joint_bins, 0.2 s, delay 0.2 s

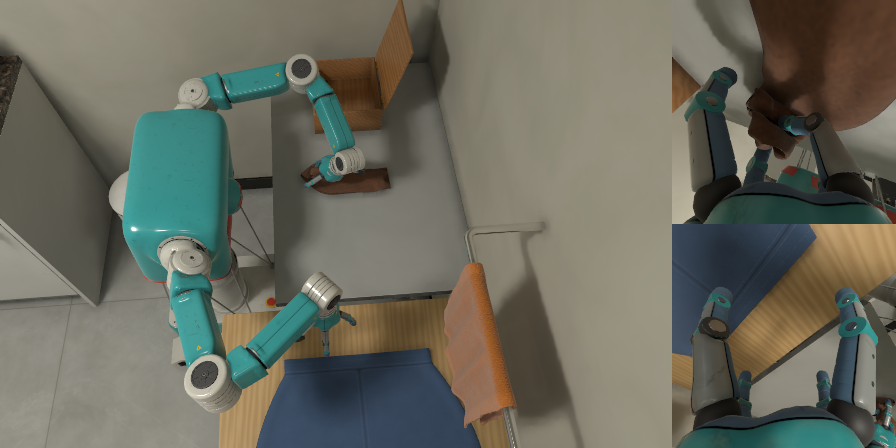R joints 76 98 -58 120 107 -92 -48, 378 -396 144, 0 0 -100, 0 100 0, 126, tips 0 -73 123, 72 0 123, 0 72 123, -72 0 123. L joints 101 32 -98 86 -66 100 20, 407 153 28, -37 43 -82, 53 -63 -57, 0, tips 0 1 119, 68 0 123, 0 -13 126, -68 0 123. Torso joints 310. Camera 379 -842 1429, 4 50 -87, 100 -8 -1

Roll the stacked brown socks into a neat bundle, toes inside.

128 128 128 128 128 128 128 255 128 128 128 128 128 128 128 128 128 128 128 128 128 128 128 128 128 128 128 36 128 147 135 128 128 128 128 115 131 128 128 128 128
